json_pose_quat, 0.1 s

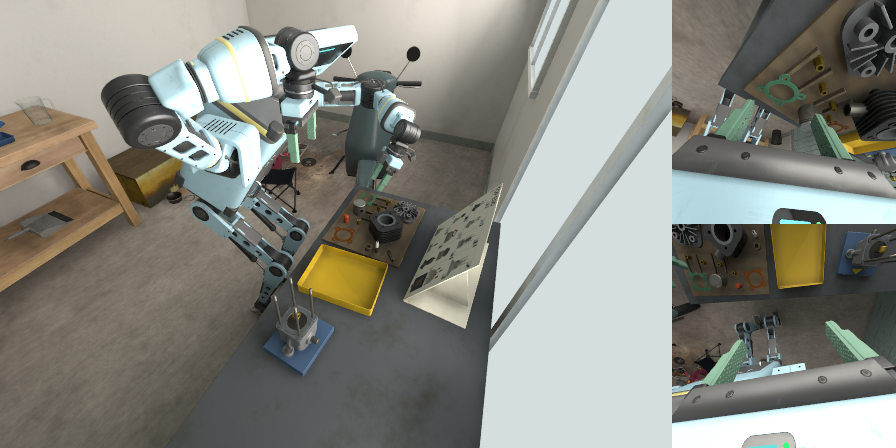R 336 -272 1125, 0 0 -100, 0 -100 0, 110. L 489 53 831, -37 -25 -89, 40 -91 9, 80. Base. Camera 590 -906 1484, -19 71 -67, 96 27 0
{"right": {"position": [0.336, -0.272, 1.125], "rotation": [0.000, 1.000, 0.000, 0.000], "gripper": 0.110}, "left": {"position": [0.489, 0.053, 0.831], "rotation": [0.089, 0.955, 0.190, -0.212], "gripper": 0.080}, "base": [0.000, 0.000, 0.000]}

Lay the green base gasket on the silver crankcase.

{"left": {"position": [0.491, 0.056, 0.811], "rotation": [0.096, 0.949, 0.202, -0.224], "gripper": 0.040}}
